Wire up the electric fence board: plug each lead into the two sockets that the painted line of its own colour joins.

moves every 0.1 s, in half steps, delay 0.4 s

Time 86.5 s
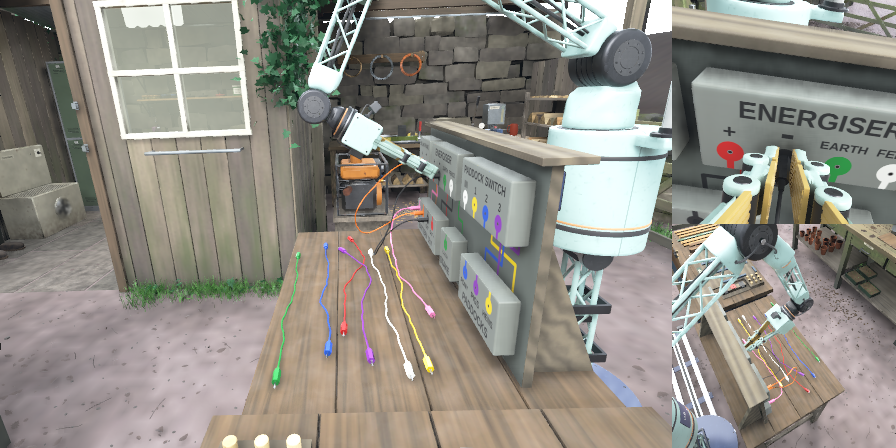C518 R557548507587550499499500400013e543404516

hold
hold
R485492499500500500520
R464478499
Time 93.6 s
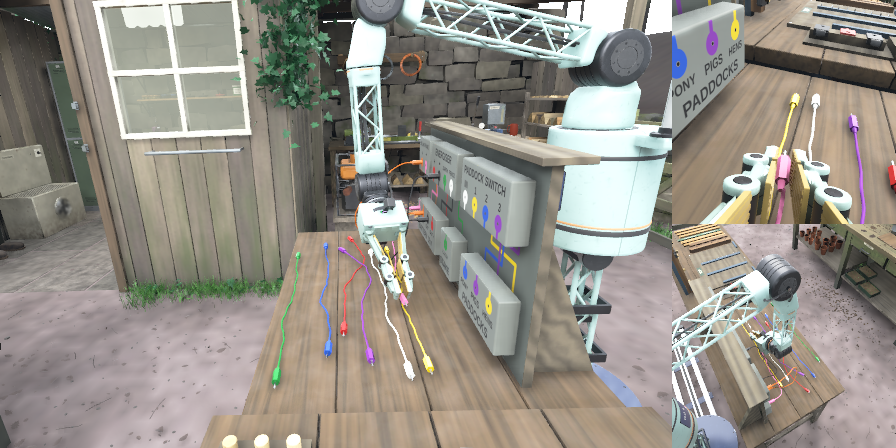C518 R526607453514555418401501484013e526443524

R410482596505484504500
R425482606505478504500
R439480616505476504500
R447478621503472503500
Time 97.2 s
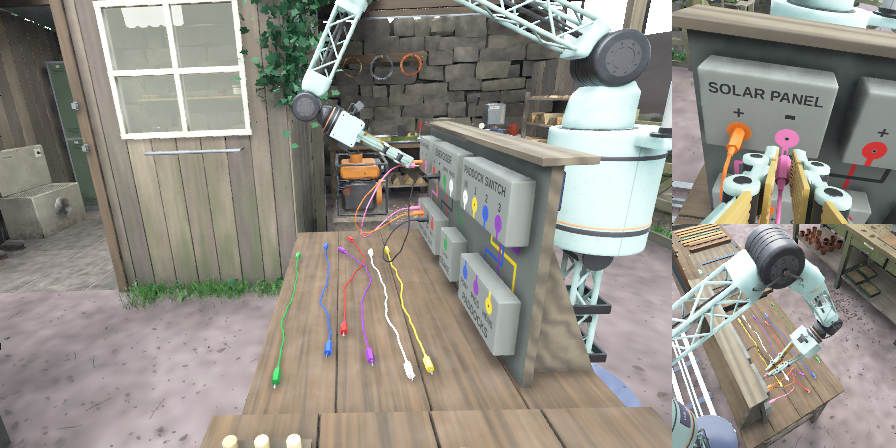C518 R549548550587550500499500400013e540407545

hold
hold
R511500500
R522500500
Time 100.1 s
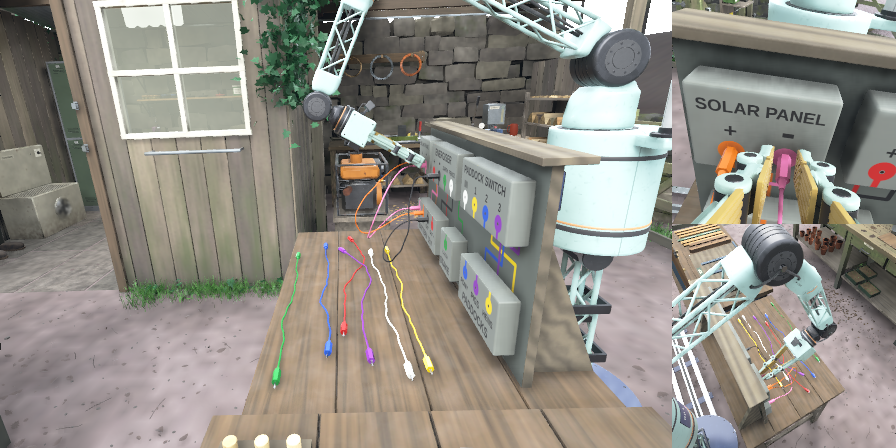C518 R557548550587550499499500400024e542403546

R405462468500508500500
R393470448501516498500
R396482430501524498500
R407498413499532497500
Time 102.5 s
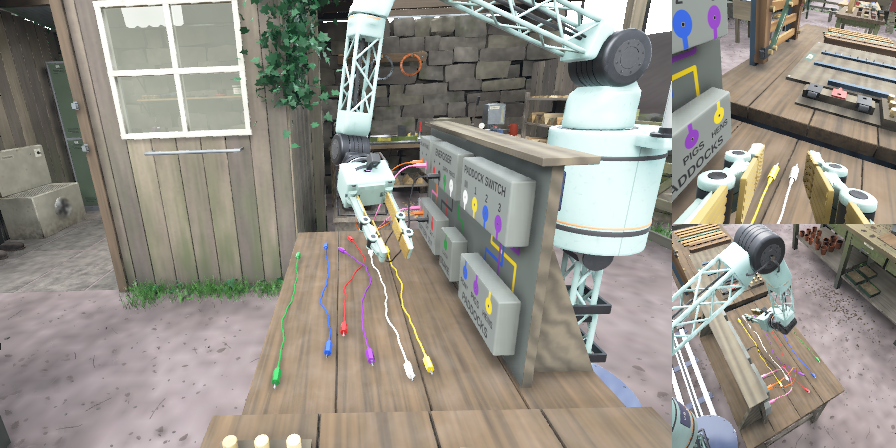C518 R526580432518549415402501480043e535423509

R504568446502512501500
R503556458
R501546468
R499526485
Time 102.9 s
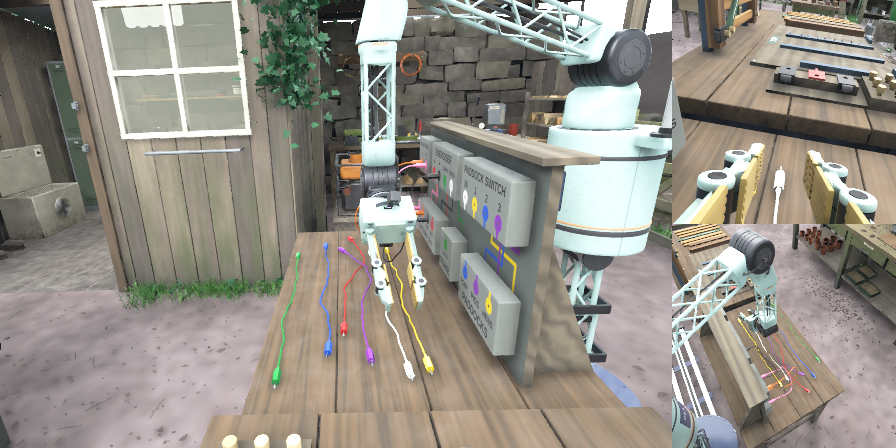C518 R527598415503550413400501497043e533438491

hold
R500500500
hold
hold
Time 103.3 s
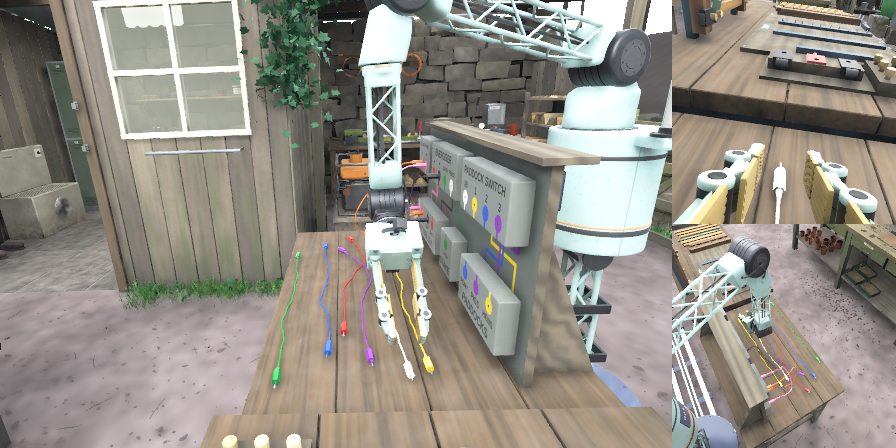C518 R528607408501550413400500499043e533447483

hold
R501516492500496500480
R501532481500494500500
R499538480500494500500
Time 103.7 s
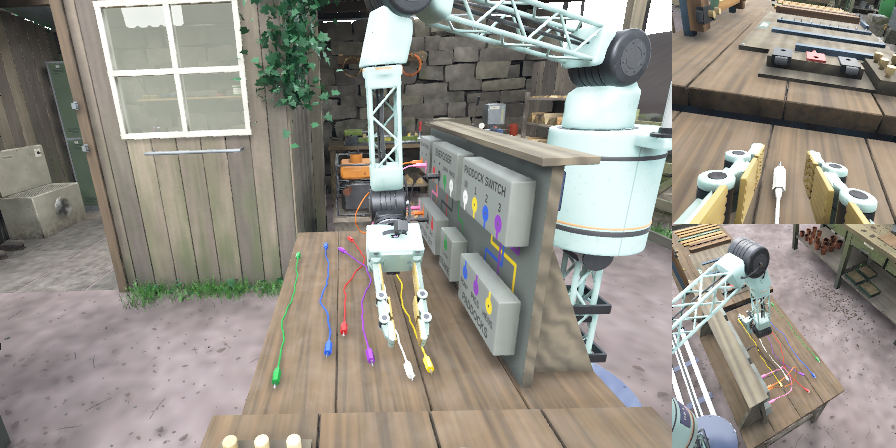C518 R528607408500550413400500500044e533447483

R501532485
R501526492
R498522493
R499510497
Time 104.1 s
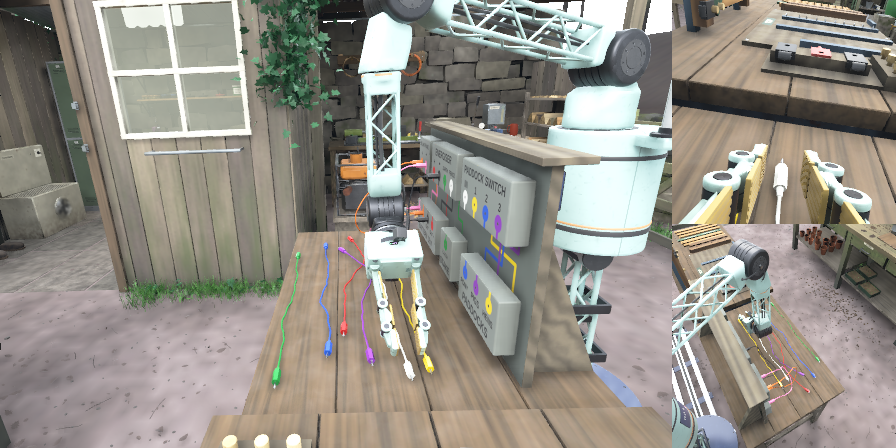C518 R528612405504550413400500496024e533452481

R500504500
hold
R500500500500500500476
hold
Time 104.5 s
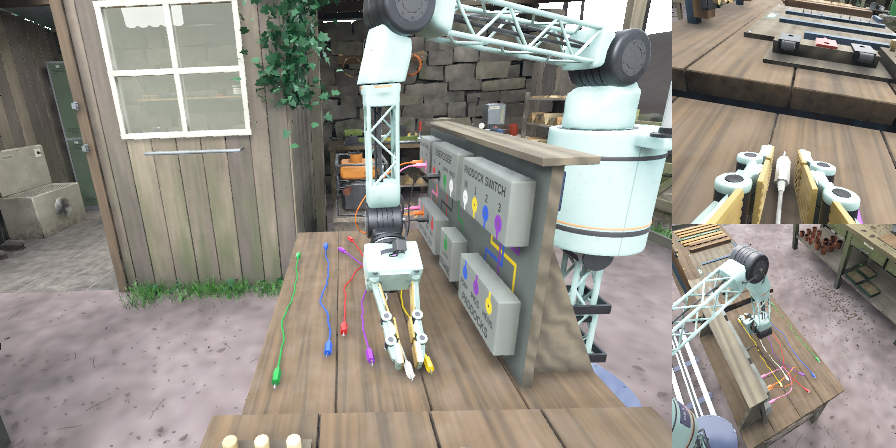C518 R528617403504550413400500496023e533457479

hold
hold
hold
hold
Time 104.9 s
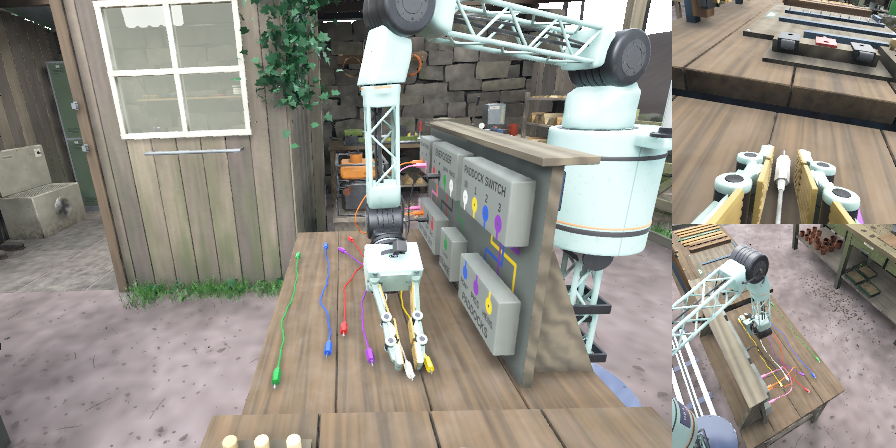C518 R528617403504550413400500496016e533457479

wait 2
R500474494
R500446483
R500428455502492501500
R499426425500482500500
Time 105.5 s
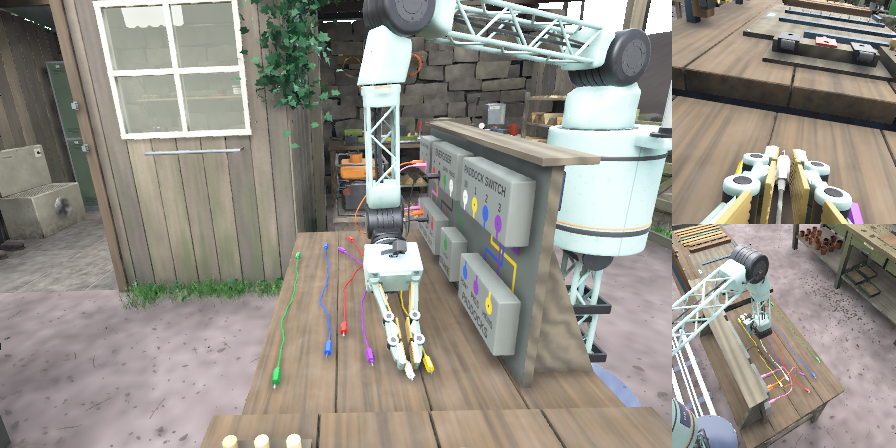C518 R528617403504550413400500496013e533457479

R495438395500474500500
R493450379498470499500
R493462373498466499500
R495468378497466501500
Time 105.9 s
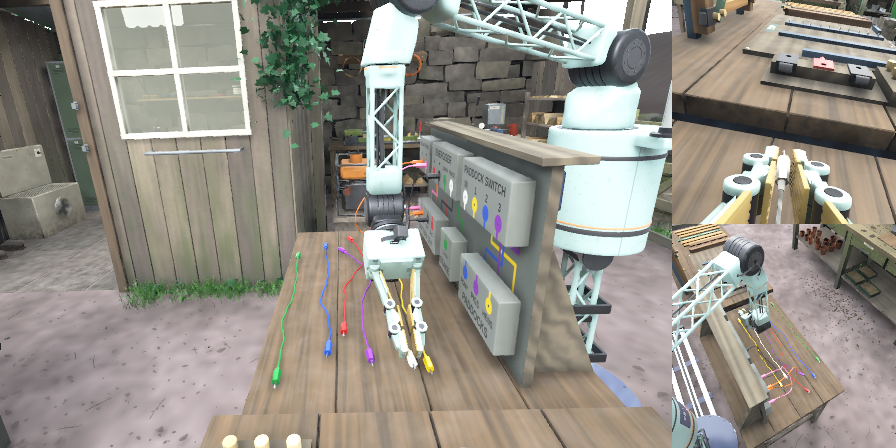C518 R528604394508550414400500491013e538444474

R496468398497472501500
R498466422497478501500
R496460464496482500500
R499458504496482500500
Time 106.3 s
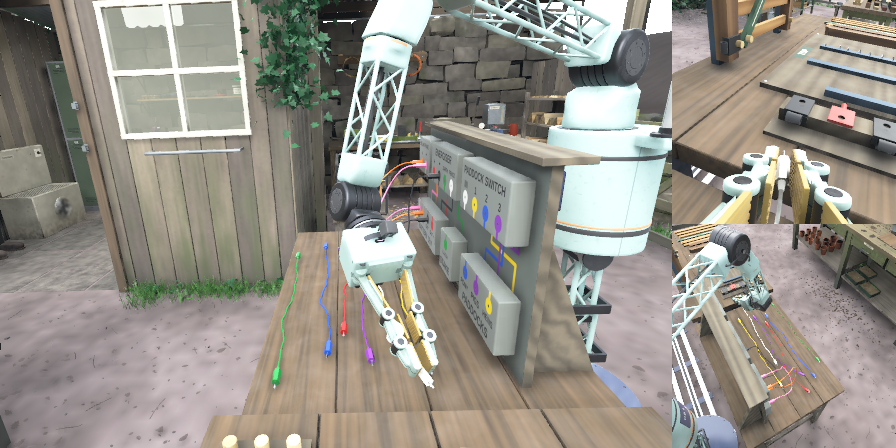C518 R527594369531551420406501465013e544444460

R499456547496476500500
R501454575498468499500
R503450600499460497500
R502448617500452496500
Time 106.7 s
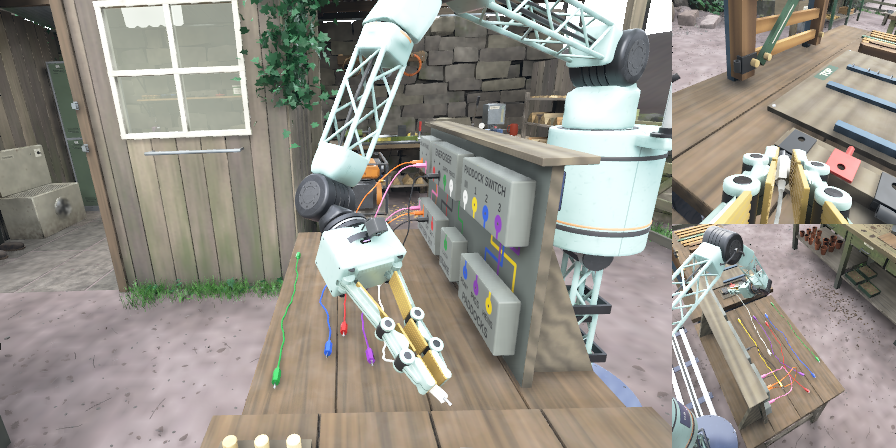C518 R526586359543551425413500451013e547445455

R502448623501448496500
R504450624501446496500
R507450622501448496500
R506452624501448496500
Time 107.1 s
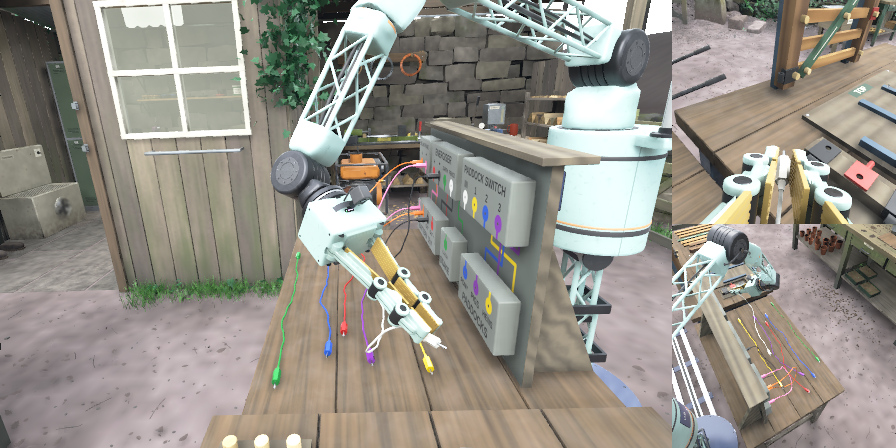C518 R527576379559551438428498430013e543441464

R508452625501450496500
R512452625501452496500
R519452623503456497500
R526452621503458497500
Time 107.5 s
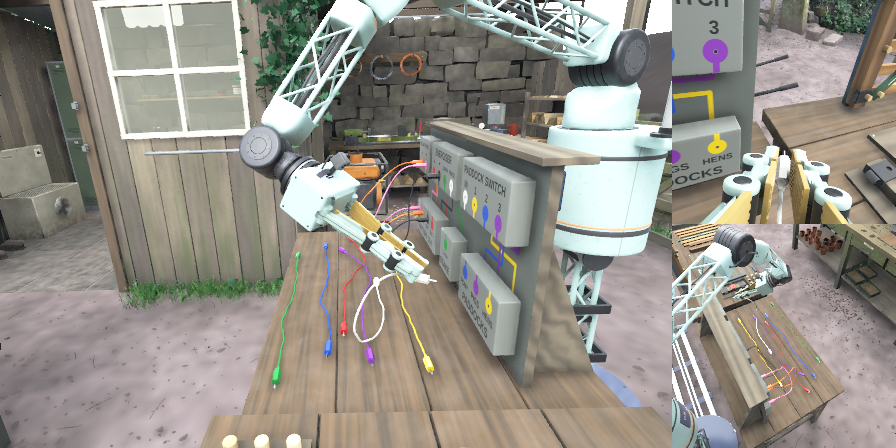C518 R527565404577551461456498410013e540440471

R537456611503464497500
R544462598503470497500
R555472579503478497500
R559480559503484497500
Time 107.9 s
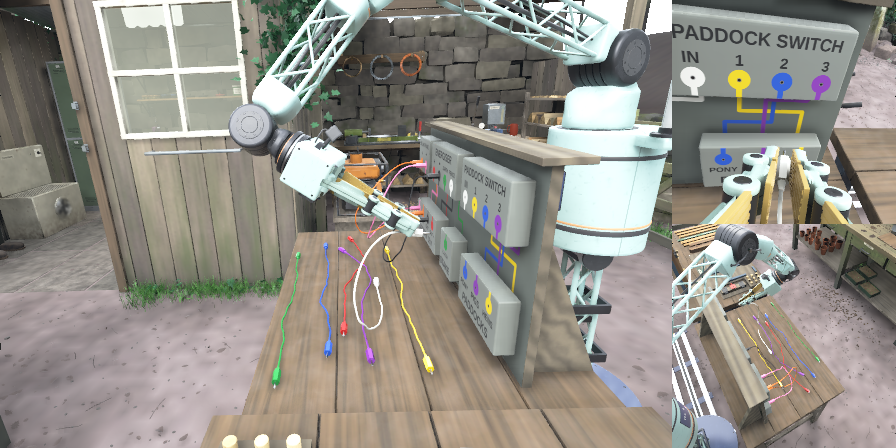C518 R531555430585551484483498401013e540432476

R557490535
R549496517
R530498505
hold
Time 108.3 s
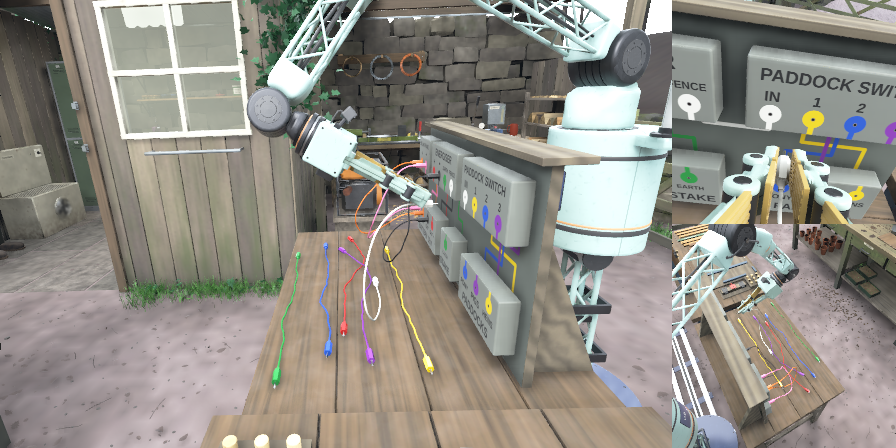C518 R541549447586550497497499400013e544420480

hold
R500502500
hold
hold
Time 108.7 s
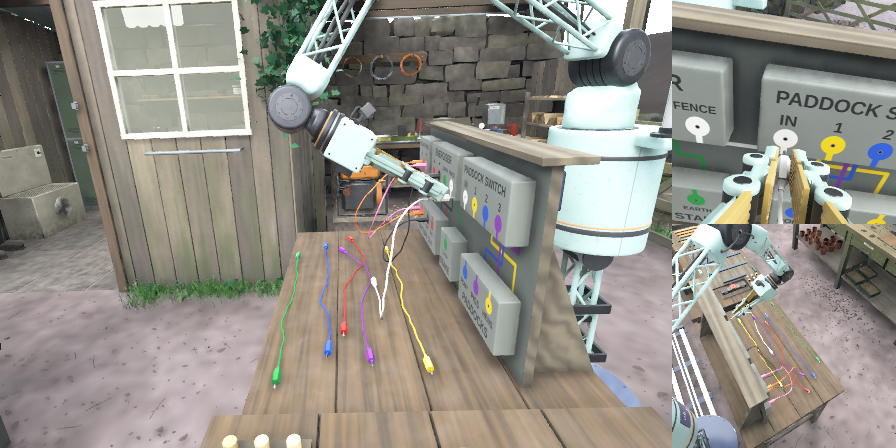C518 R548548450586550499499500400013e546416479

hold
hold
hold
R511500500
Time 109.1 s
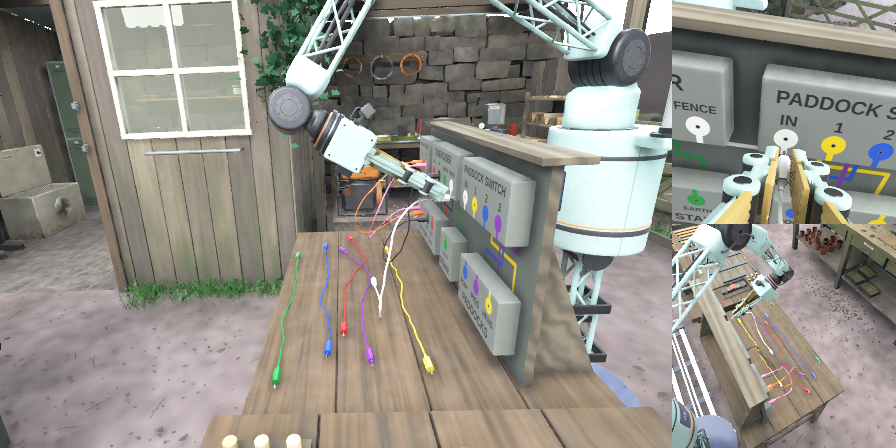C518 R548548450587550499499500400013e546416479

R522500500
R524500499
R518498498
R513498499
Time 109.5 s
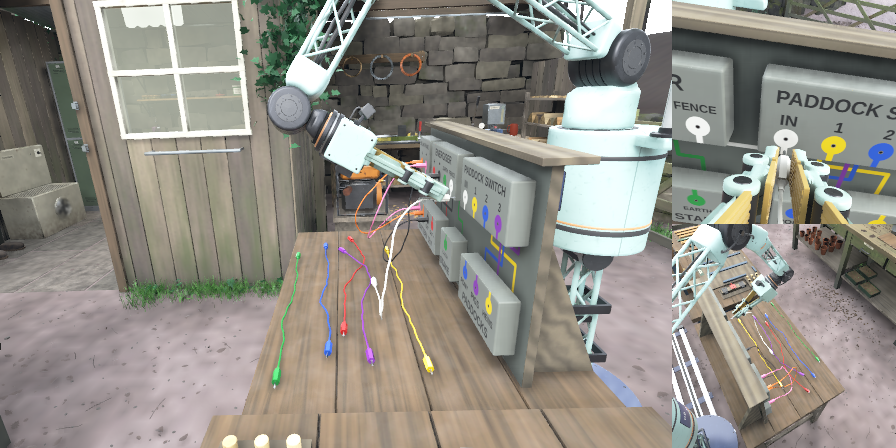C518 R549548450587550499499500400013e546416479

R515500499
R519500501
R522500500
R526500499
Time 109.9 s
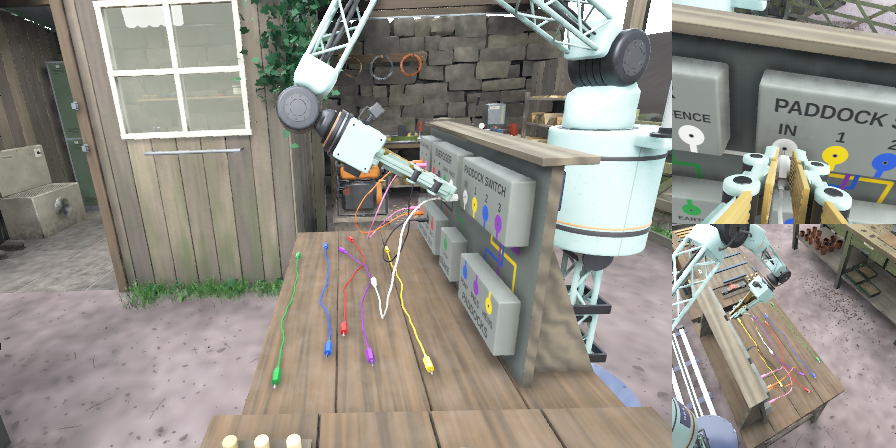C518 R553548449587550499499500400013e548413478

R528500500
R523500500
R517500500
R506500500
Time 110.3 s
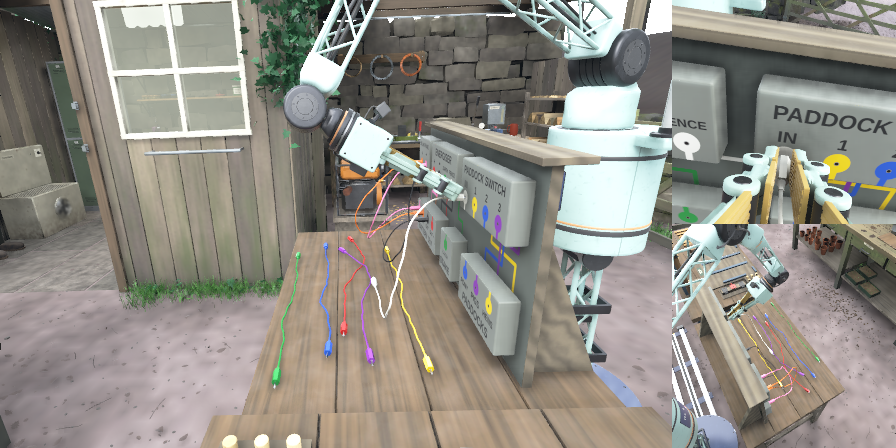C518 R556548450586551499499500400013e549411478

R497500501
R496500500
hold
hold
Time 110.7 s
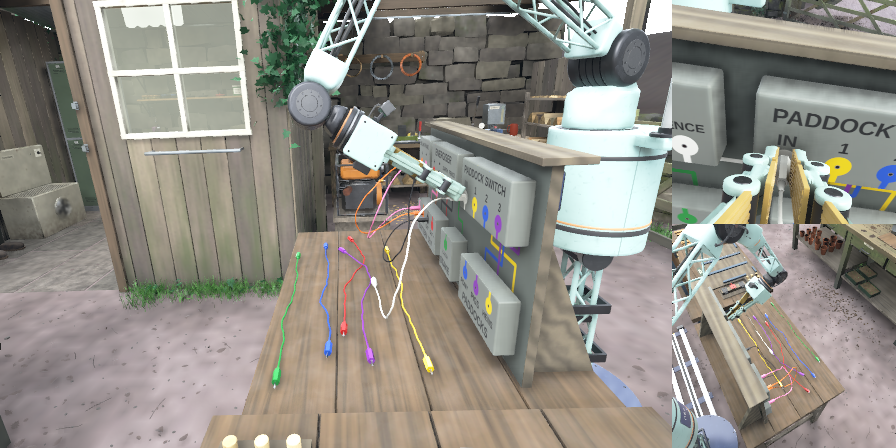C518 R557548450586551499499500400013e550410478

R500500500
hold
hold
hold
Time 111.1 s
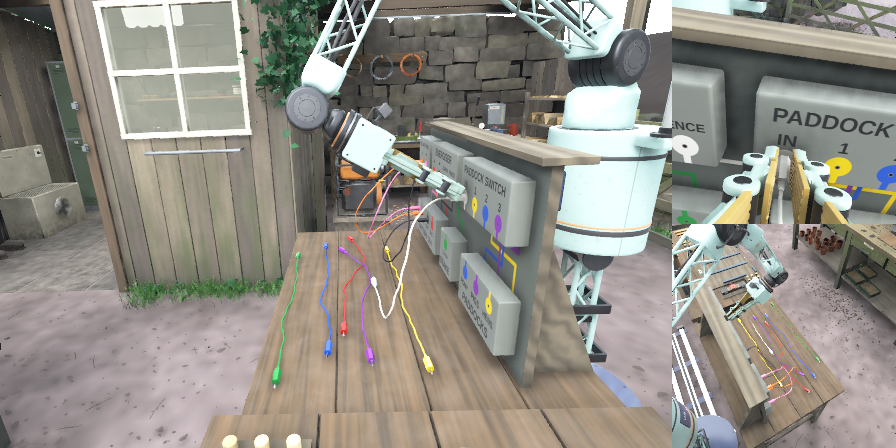C518 R557548449587550499499500400013e549412478

R500500500500500500510
hold
hold
hold
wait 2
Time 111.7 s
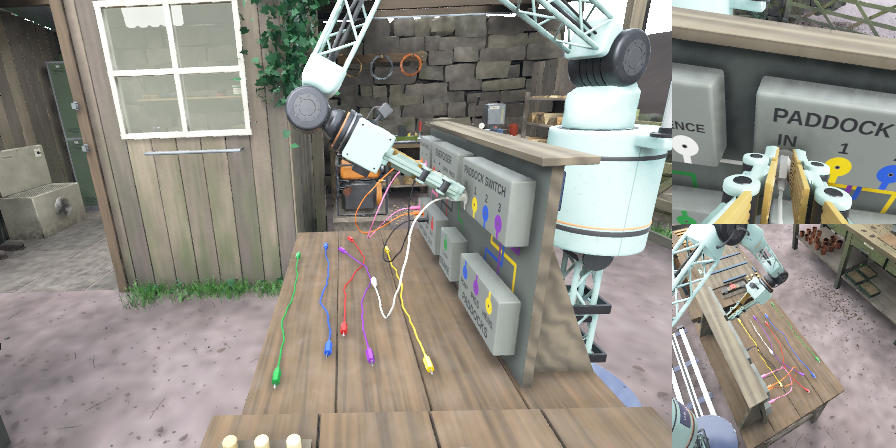C518 R557548450587550499499500400013e549412478

R489494500500500500520
R465480502501500503500
R436466505500496504500
R409458508500488506500
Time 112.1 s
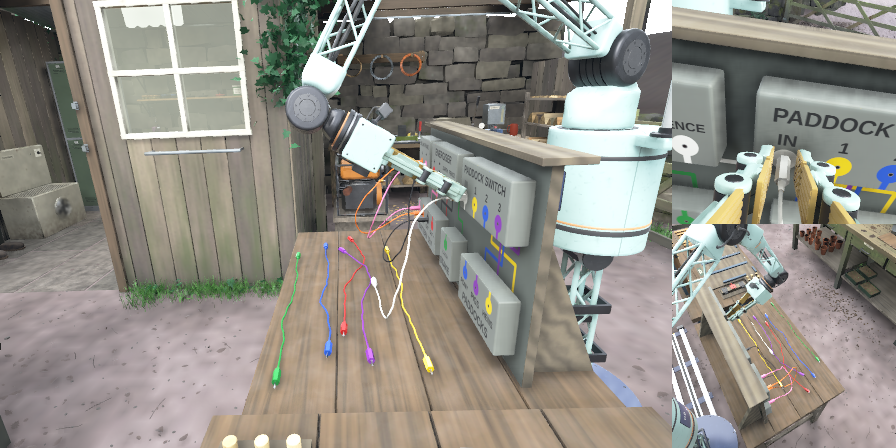C518 R557548450587550499499500400024e549412478

R389462511499476508500
R378476517500458506500
R380496527500446504500
R395526535501440503500
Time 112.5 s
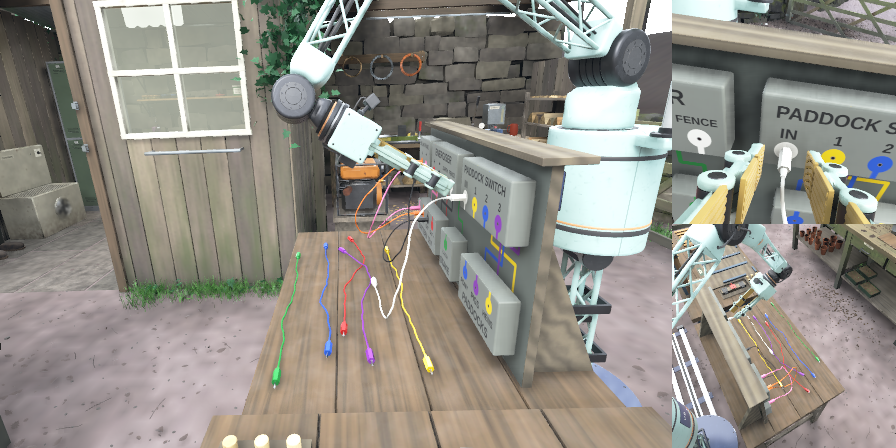C518 R545542451585553502503500400044e548412479

R416548545501436503500
R442568551502436501500
R461580551502434501500
R476586553504434501500
